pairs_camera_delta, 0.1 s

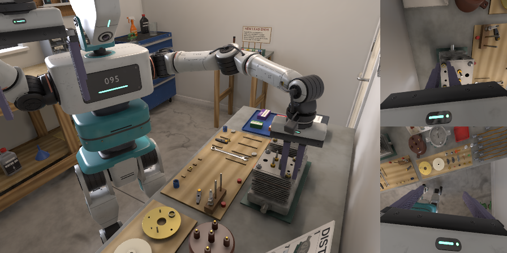R -280 -48 490, 5 86 50, -83 31 -46, 128. L 288 134 720, 4 87 49, -89 -19 42, 21. Base. Camera 652, -5 -86 -50

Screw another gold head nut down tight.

R: position x=+0 y=+0 z=+0 | L: position x=+0 y=+0 z=+0 rotation rx=-0.2 ry=-4.4 rz=-2.7 grip=-21
